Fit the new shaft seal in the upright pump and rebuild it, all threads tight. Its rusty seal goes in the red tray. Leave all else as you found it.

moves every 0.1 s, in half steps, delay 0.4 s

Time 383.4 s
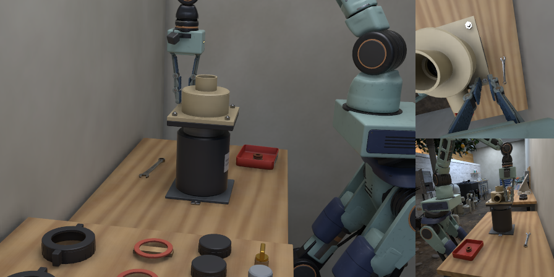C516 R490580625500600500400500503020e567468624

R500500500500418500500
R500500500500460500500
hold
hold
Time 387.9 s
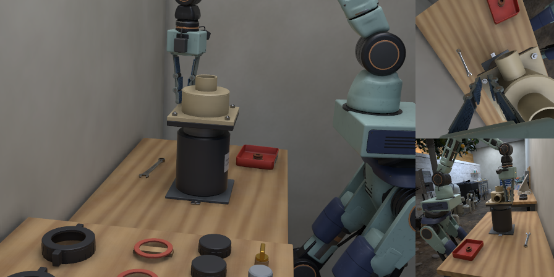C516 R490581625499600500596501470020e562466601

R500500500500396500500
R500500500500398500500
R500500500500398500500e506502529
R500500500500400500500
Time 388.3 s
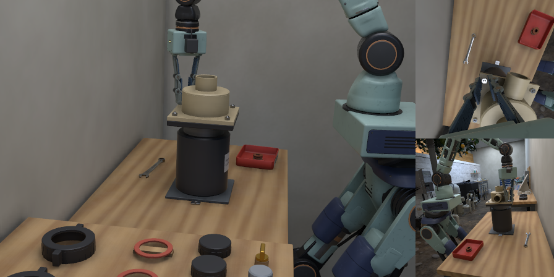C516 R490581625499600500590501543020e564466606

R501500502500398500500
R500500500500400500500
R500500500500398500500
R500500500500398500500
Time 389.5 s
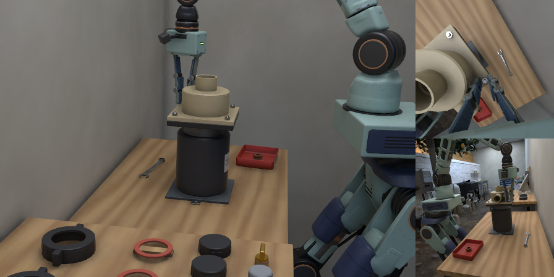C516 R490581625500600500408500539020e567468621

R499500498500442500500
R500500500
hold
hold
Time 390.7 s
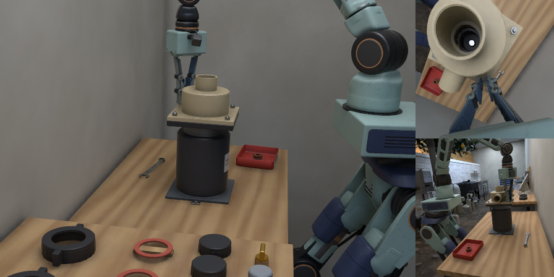C516 R490581625499600500419499442013e568470630

R501500502500606500500
R501500502500610500500
R501500502500606500500
R501500502500606500500
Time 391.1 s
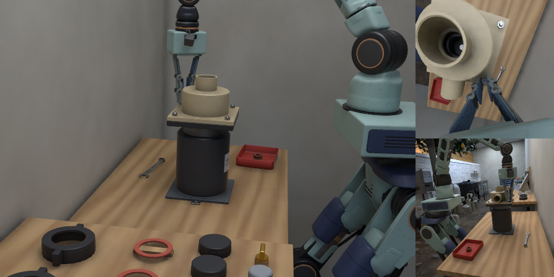C516 R490581625499600500404499471012e568469627

R501500502499608498500
R501500502499608498500
R501500502502608499500
R501500502502608499500e497498479
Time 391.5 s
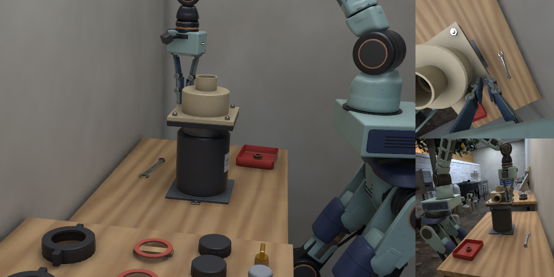C516 R490581625499600500413499549012e567467621

R501500502500608500500
R503500501500608500500
R503500501500608500500
R503500501499608498500
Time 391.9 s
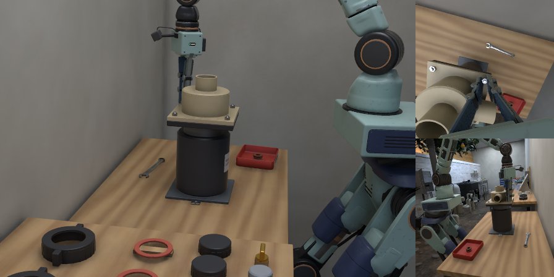C516 R490581625499600500474500597012e565466615

R503500501499606498500
R503498501500608500500
R503498501500608500500
R501498502500606500500
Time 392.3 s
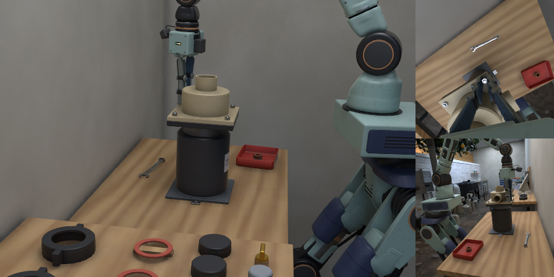C516 R490581625499600500552501585012e565466610

R501498502500606500500
R501498502500608500500
R501498502502600499500
R501498502502562499500
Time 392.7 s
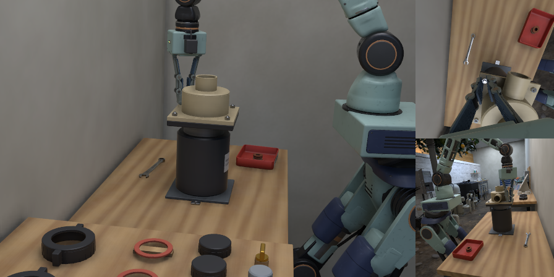C516 R490581625499600499598501522012e563466605

R501498502500522500500
hold
hold
R500498500500498500510
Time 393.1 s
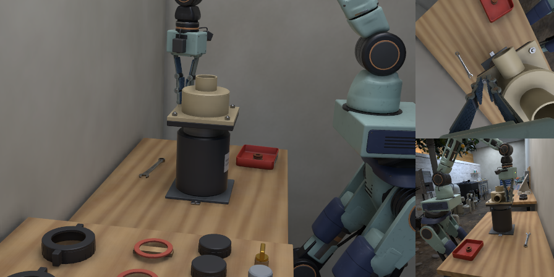C516 R490581625499600500584501446012e562466599

R500498500500498500508
hold
hold
R500500500
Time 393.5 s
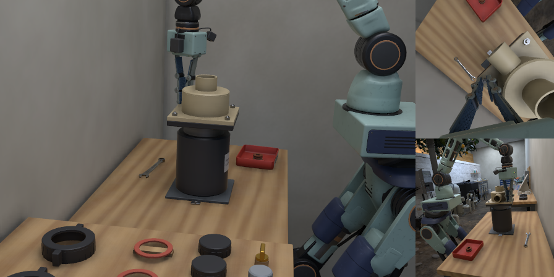C516 R490581625499600500579500438012e562466599

R500490500
R500476500502500499513
R493464504500496500500
R485460509500492500500
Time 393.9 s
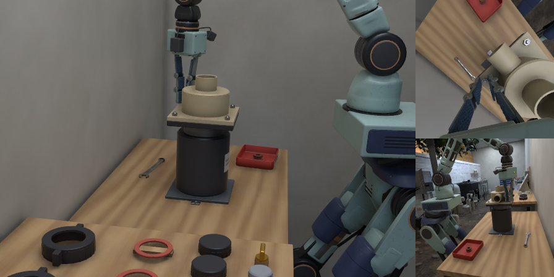C516 R490581625499600500579500439020e562466599

R469472523500490500500
R453486535500488500500
R439504546499488498500
R434522549500488500500
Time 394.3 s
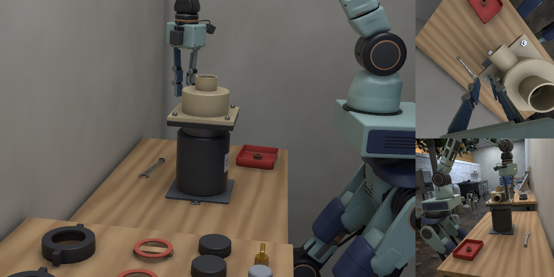C516 R489575626499600500580501440032e563465599

R438546544500488500500e443556537
R450566537501488502500
R462584530501488502500
R470598520501488502500
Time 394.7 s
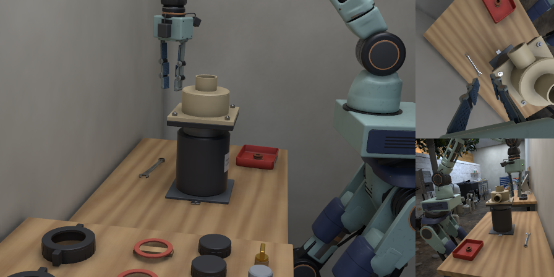C516 R478573634500600500585500448033e557470602

R478604513501488502500
R484604512501488502500
R489604509501488502500
R492604507499488503500
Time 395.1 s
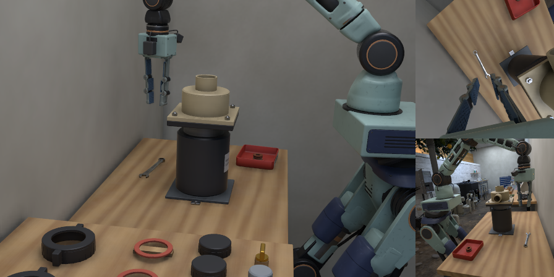C516 R468588642500600500590500456033e544483610

R495604503499490503500
R497596502501490502500
R498576501501490502500
R500552500501494502500
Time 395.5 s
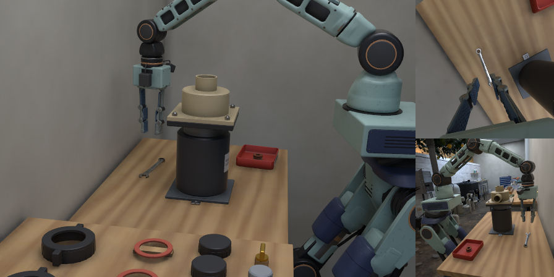C516 R465611644500600500593500464033e536496613

R500528500
hold
hold
hold
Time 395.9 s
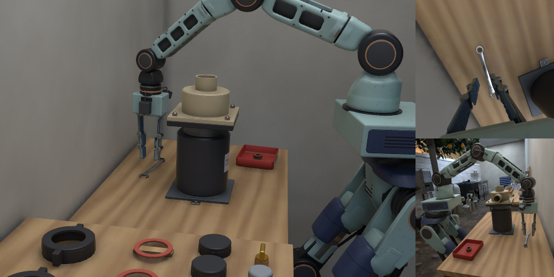C516 R465630644500600500596500471033e531508616

R509498504
R517500506500498500500
R514512503
R504524500
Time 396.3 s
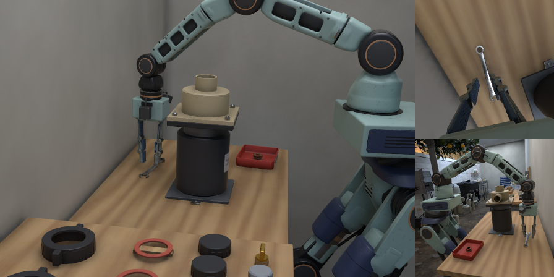C516 R465632644499600500596501471033e530510616

R502528499
R500522500
hold
hold
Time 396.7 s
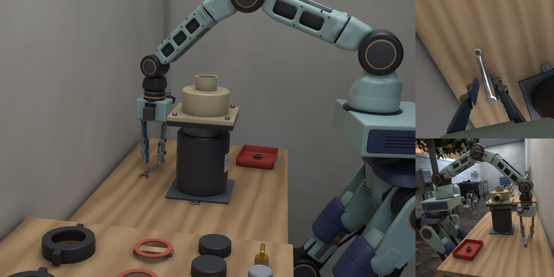C516 R467634645499600500596501472033e531509617

hold
R500506500500500500490
R500506500500500500490
R500506500500500500490
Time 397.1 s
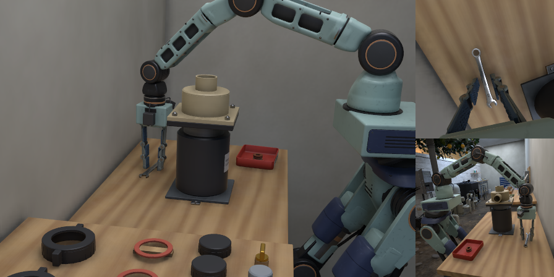C516 R467637645499600500596500472034e530512617

R500506500500500500490
R500506500500500500490
R500506500500500500481
hold
hold
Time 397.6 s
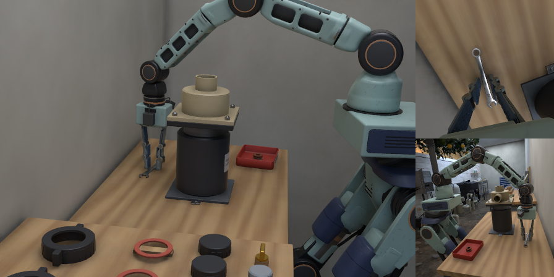C516 R467637645500600500596500472024e530512617

hold
hold
R500490500500498500500
R499474498500494500500
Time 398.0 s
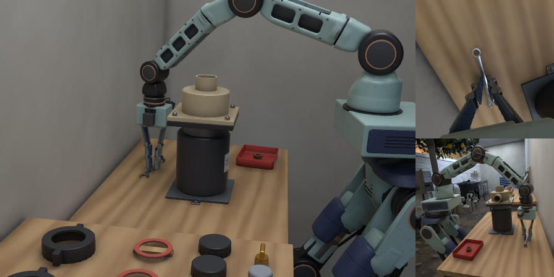C516 R467637645500600500596500472013e530512617

R499446498500484500500
R501426497500476500500
R500406496500470500500
R499398491499466498500
R501394486499462498500e533440501
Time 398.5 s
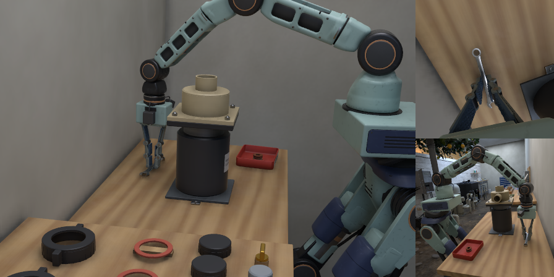C516 R467635645499600500597500474013e530510617

R500396481500462500500e534444498
R501398474500464500500
R500396465499462498500
R501406455501462497500
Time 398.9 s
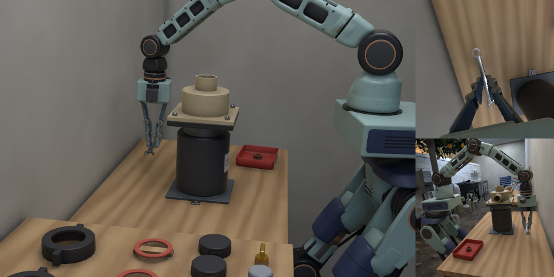C516 R467616644499600500600501495013e536498616

R499410444499462498500
R500422430500464500500
R500434418500464500500
R500458407499464498500
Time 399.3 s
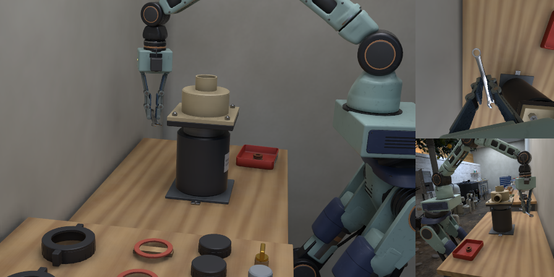C516 R467594638499600500597501524013e543486614

R499472398499462498500
R504486395500462500500
R513494394500462500500
R524498397500464500500
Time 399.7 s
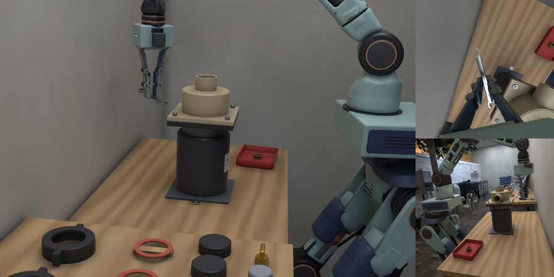C516 R467576624499600500587501550013e549478608

R536496404500464500500
R552496412499464498500
R568496419497462499500
R581496437497462499500
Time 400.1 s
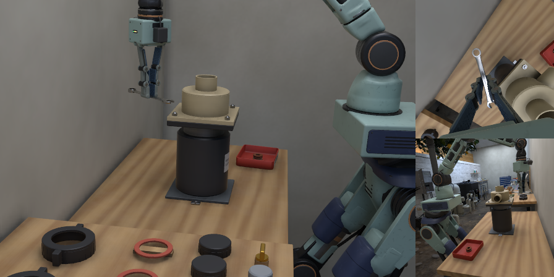C516 R468572601500600500569500573013e552474600

R594496451499462498500
R599496464499464498500
R601496474500464500500
R606498483499462498500
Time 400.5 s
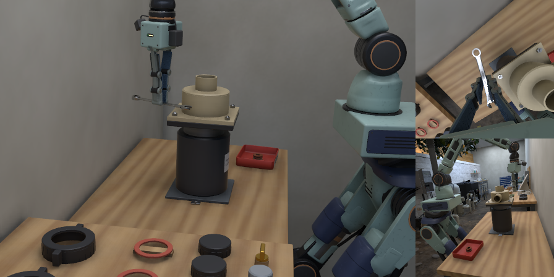C516 R479572581499600500546500589013e559468594

R607500487501462497500
R607504487501464497500
R604510487501464497500
R593520488499464498500
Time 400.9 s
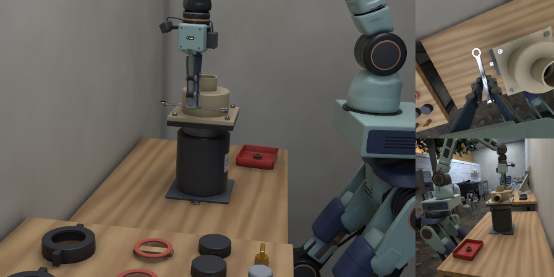C516 R500571572498600500519501598013e575459593

R578528490499466498500
R548526494501472497500
R521520497501474497500
R503512498499450498500
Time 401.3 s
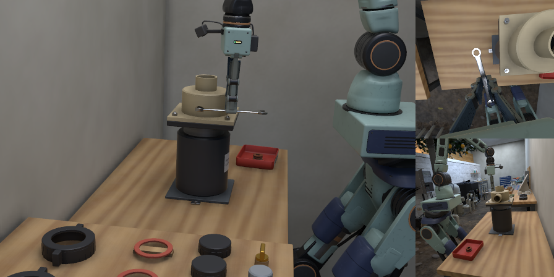C516 R523572569499600500491500600013e592453592

R500504500500422500500
R500498500500406500500
R500498500500404500500
R500500500500404500500
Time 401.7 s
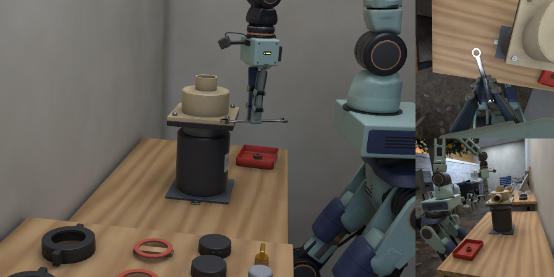C516 R534578567500600500468500595013e598452592

R500500500501406502500
R500500500501404502500
R500500500500404500500
R498500501500402500500
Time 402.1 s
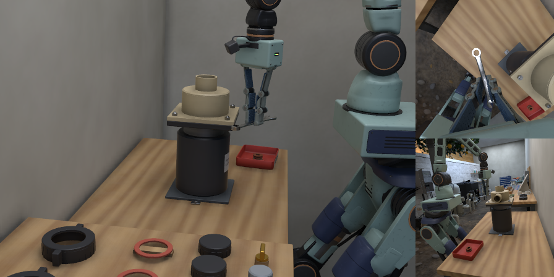C516 R534578567500600499417500556013e597452592

R498500501500410500500
R500498500500446500500
R500498500500480500500
hold
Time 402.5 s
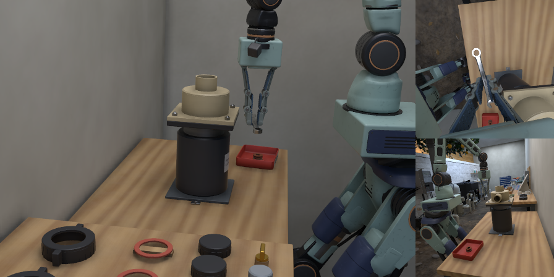C516 R534578567499600500401499489013e597452592

R500500500
R500502500500500500500
R497510502
R491518505503498501500
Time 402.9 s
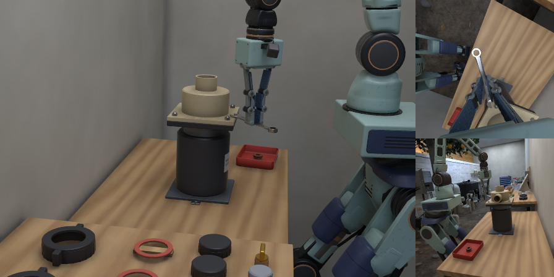C516 R534578567500600499415499448013e597452592

R493514504
R498504501500500500500
hold
R500500500
R498500501
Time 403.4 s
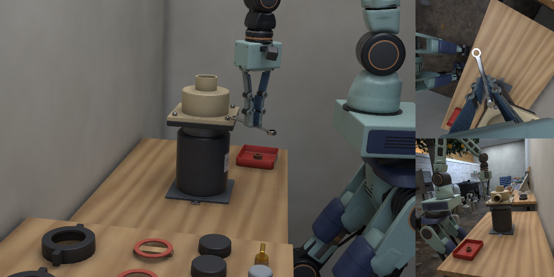C516 R533580567500600500415500447013e594452593

R494500506
R488498512
R485500514
R486500511500502500500
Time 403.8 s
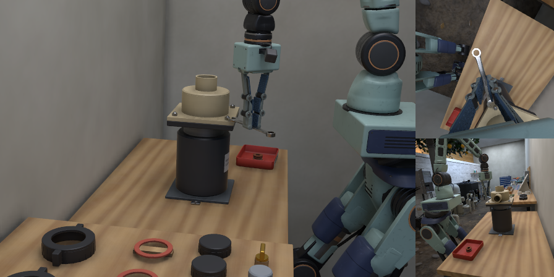C516 R533581568500600500415500447013e594452593

R488500503500510500500
R488498496500518500500e486502508
R484500493500526500500
R480500491500534500500
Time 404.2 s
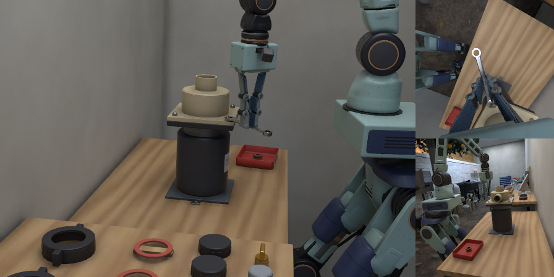C516 R531581570500600500415500447013e593453593

R476500491501538502500
R474500492499538503500
R474500495498538501500
R473500498498540501500
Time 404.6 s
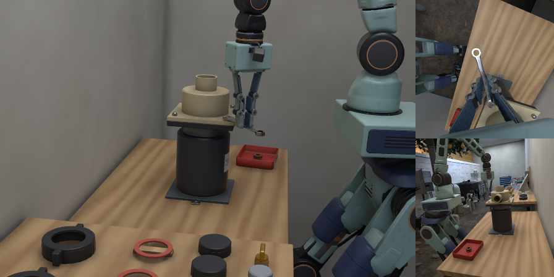C516 R528581569500600500409500458013e589453595

R473500498499540503500
R474500499499538503500
R473500502499540503500
R472500503499540503500
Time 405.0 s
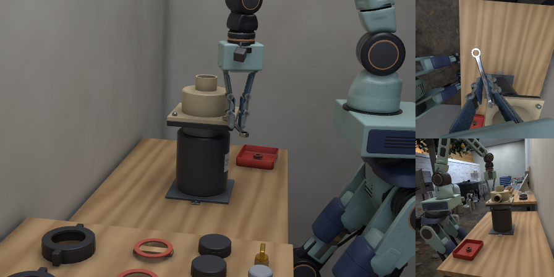C516 R523581567500600500401500485013e585455594

R471500506501540502500
R470500509501542502500
R473500509499540503500
R474500511499538503500
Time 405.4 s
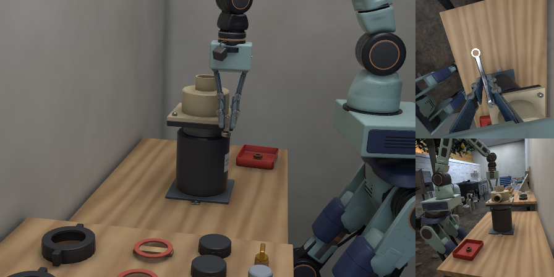C516 R517581567500600500401500513013e581456594

R478500511499532503500
R483500510501524502500
hold
hold
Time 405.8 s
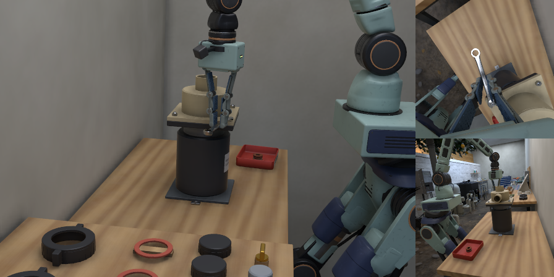C516 R512581568501600500408501539013e577457593

hold
R497498502501500502500
R501498502501494502500
R504498500501490502500
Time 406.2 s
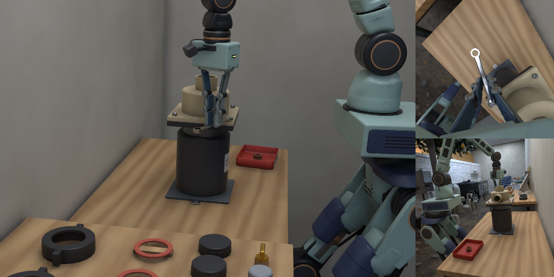C516 R510581569501600500415501553013e576458593

R505500497501488502500
R504500491
R500500484
R498500480
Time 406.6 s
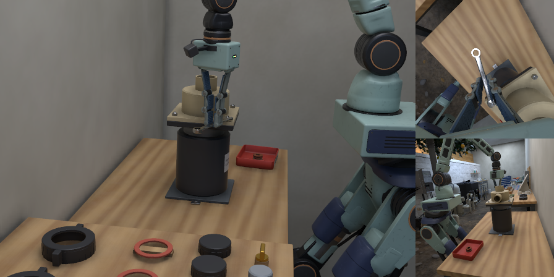C516 R510581569500600500414500551013e576458593

R496498481
R498488489
R498478497
R496474500497498499500
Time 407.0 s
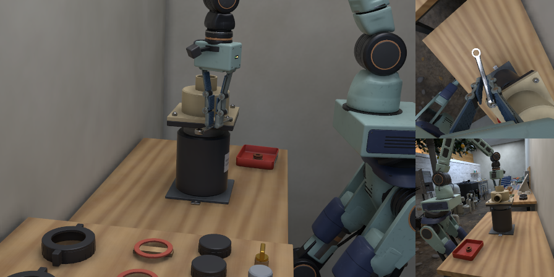C516 R510581567499600501412499547013e576458592

R488478500499496498500
R469490502500496500500
R446498504500496500500
R425504508500496500500
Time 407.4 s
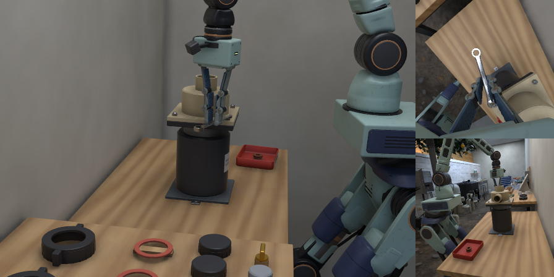C516 R510578565499600500412499547013e577458592

R407504509501494502500
R404504507501494502500
R413506506501496502500
R436508506499496503500
